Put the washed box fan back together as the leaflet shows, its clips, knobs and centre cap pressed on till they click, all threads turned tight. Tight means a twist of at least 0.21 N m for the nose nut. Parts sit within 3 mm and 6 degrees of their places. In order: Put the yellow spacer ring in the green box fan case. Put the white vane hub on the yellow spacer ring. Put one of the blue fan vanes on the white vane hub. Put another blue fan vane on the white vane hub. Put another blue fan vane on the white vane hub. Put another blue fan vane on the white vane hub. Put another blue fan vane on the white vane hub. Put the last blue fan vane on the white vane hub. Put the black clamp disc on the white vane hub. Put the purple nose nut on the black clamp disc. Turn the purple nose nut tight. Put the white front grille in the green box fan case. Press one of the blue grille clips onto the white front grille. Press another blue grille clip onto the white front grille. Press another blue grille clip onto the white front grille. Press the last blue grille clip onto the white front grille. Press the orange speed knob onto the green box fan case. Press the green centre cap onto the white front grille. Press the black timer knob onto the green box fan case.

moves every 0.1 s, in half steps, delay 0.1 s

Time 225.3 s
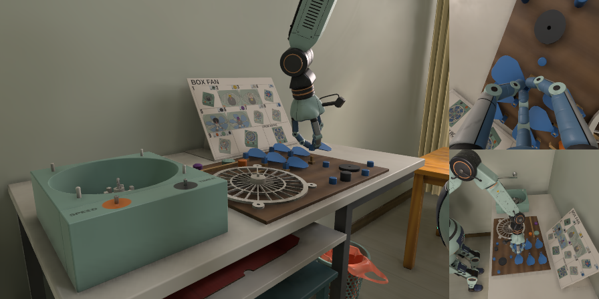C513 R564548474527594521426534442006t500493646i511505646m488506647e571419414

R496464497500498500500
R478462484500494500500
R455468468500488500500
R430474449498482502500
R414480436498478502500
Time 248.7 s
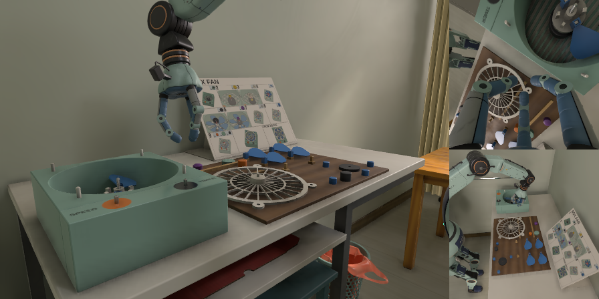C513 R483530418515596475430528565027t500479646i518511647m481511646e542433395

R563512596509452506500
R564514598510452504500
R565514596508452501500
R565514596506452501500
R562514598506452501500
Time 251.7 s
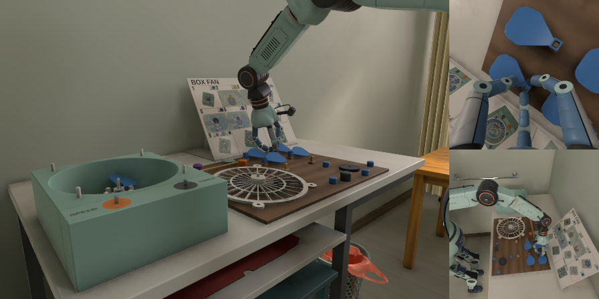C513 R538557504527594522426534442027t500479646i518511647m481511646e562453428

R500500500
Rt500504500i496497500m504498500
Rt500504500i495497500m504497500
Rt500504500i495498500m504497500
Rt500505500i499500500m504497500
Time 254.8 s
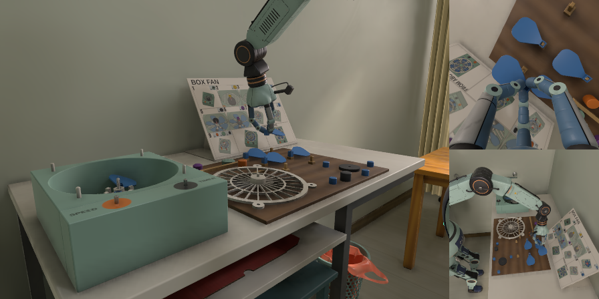C513 R530539494521595521438530428006t500494646i511506646m488506647e562436420

R423480404487450506500t500508495i485495492m516494491
R424480402489450506500t500509495i484494491m518493490
R423482404490450509500t500510494i483493490m519492489
R423482406490450509500t500509495
R423480404492448509500
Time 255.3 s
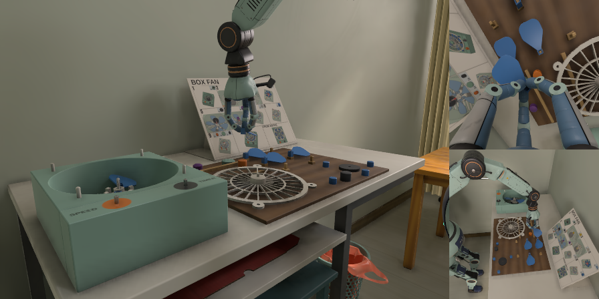C513 R508534467505598519478520405005t500494645i511506646m488506647e557423406

R423482404494448509500
R423482404497450508500
R423482404499450508500
R423482404500448510500
R423484406502448511500
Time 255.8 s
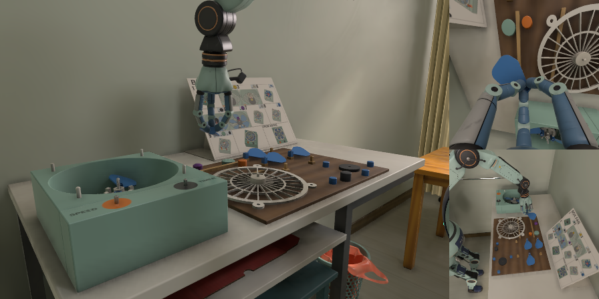C513 R486528440489598517525519405005t500494645i511506646m488506647e553416392

R423488406503450509500
R421490403505450509500
R422492401506448511500
R422494401508448512500
R421496403510450512500
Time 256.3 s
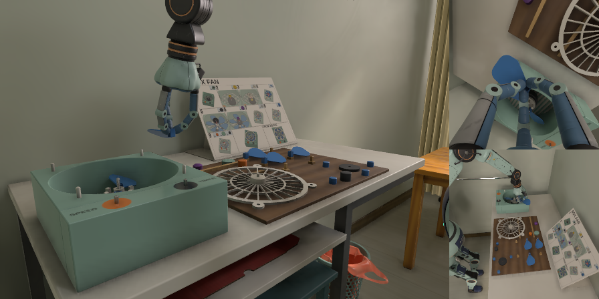C513 R464526413473595513564528429005t500494645i511506646m488506647e548415381

R421498405512450512500i482494490m519493489
R423500406514452513500
R430504411514456513500
R448520434510466510500
R470540462505480505500
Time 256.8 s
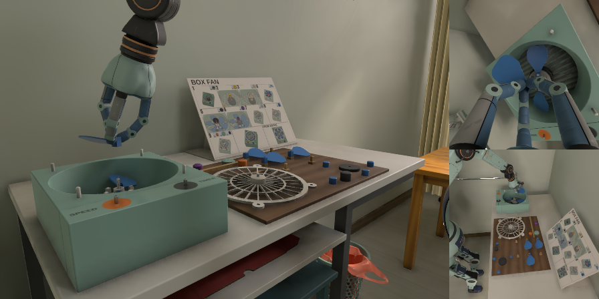C513 R445527389459591511584542465005t500494645i511506646m488506647e541419371

R484554485502492502500
R497560495t500506497i484495492m517494491
R500558500t500504498i487496493m515495492
R502548500
R502528500t500504498i486496493
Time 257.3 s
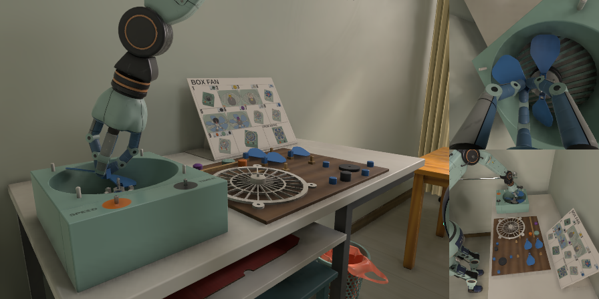C513 R443542386458590510585543468006t500494646i511506646m488506647e535428371

hold
hold
hold
R500504500504494501500
R498508502508490501500
R498512502506492501500
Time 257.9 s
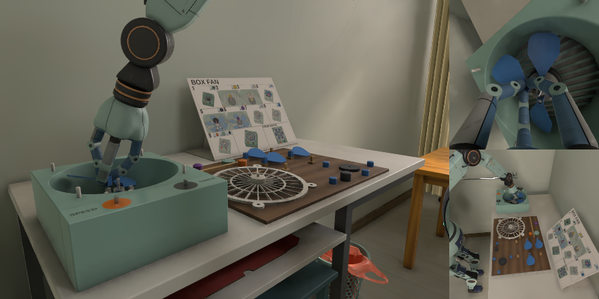C513 R443544387457590511585544471006t500493646i511506646m488506647e534429371

R500510500
R502506500
hold
hold
hold
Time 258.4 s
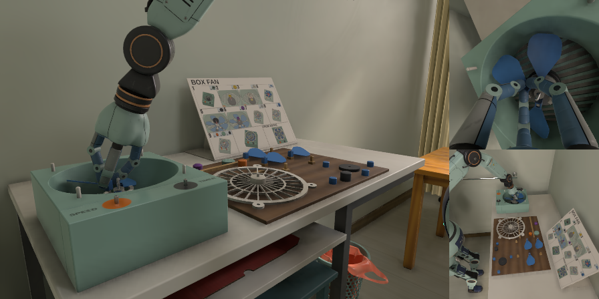C513 R443545387457590511586545474006t500493646i511506646m488506647e533430371

R500502500500502500500t500510495i480493488m522492487
R500504500500504500500t500510494i481493489m520492488
R500502500500504500500t500503499i493498497m507497497
Rt500498500i501501500m499501500
Rt500496500i503502500m497502500
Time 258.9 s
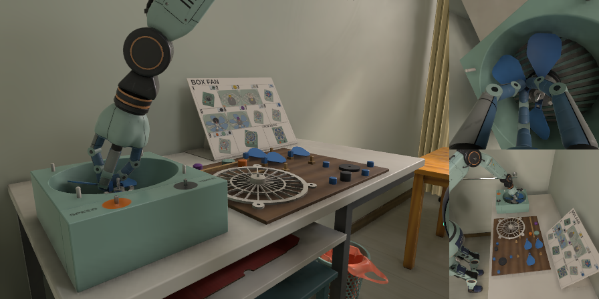C513 R443546387457590512585545472007t500493646i512507646m487506647e533430371

Rt500494500i504502500m496503500
Rt500490500i506504500m495504499
Rt500492501i504502501m498502500
Ri501501501m500501500
hold
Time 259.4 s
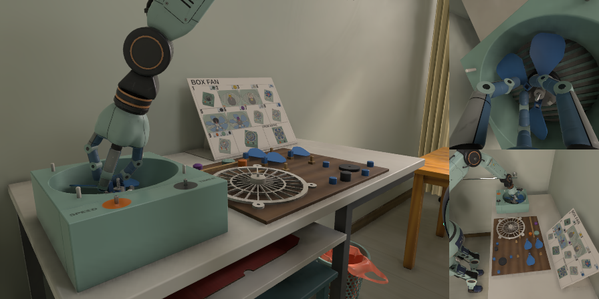C513 R443546387457589512585545472022t500482646i517509646m483510647e533430371

R500492500t500499500m501499500
R500484500
R500482500
R498484498
R492490486
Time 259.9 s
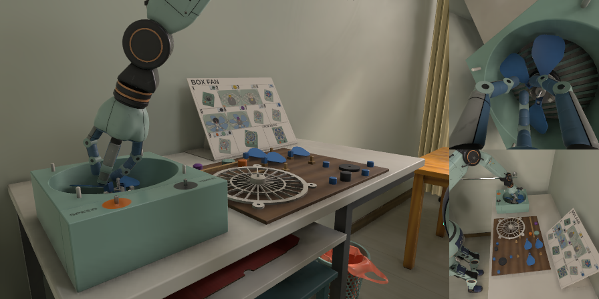C513 R443542387457590512585545472022t500482646i517510647m483509647e534428370

R488498478
R491506482
R497512495
R500516500
R500516500
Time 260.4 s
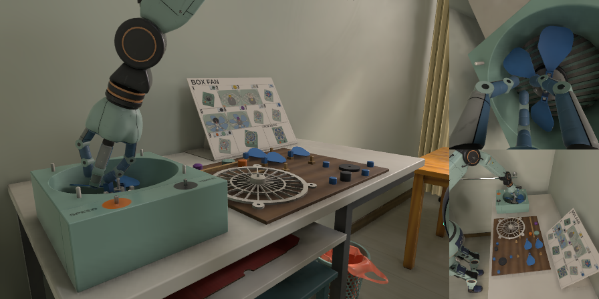C513 R441544383457590512585544472022t500482646i517510647m484509647e533430369

R500510500
hold
hold
R500480500
R500458500t500497500i503502500m498502500
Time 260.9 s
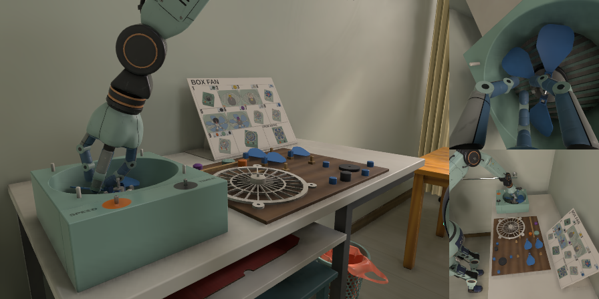C513 R441543383457590512585545472021t500482646i516509647m484509647e533429369

R500442500i502501500
R500434500
R500440500
R500456500
R500478500
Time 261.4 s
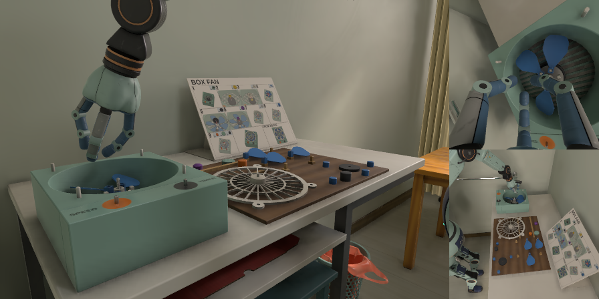C513 R441528383457589512585545472026t500479646i518510647m482511647e539421368

hold
hold
hold
B501504500
B502510500
B503518500
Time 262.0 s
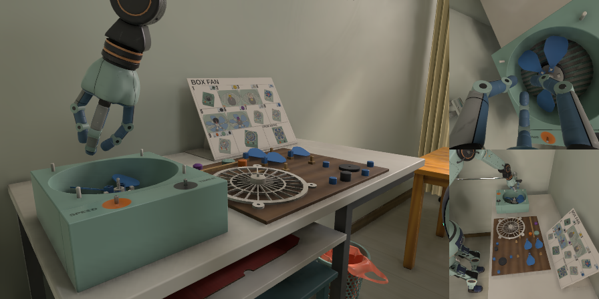C513 R440527383457589512585545472026t500479646i518510647m482511647e537421367

B504524500
B505528500
B506531500
R500500500 B506533500
B506532500
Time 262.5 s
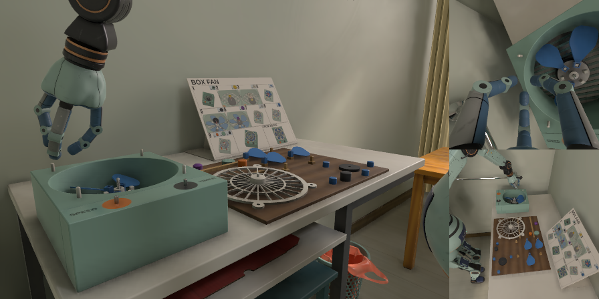C513 R426527375457589512585545472026t500479646i518510647m482511647e523421359

B505530501
B504526501
B504521500
B503515500
B501508500
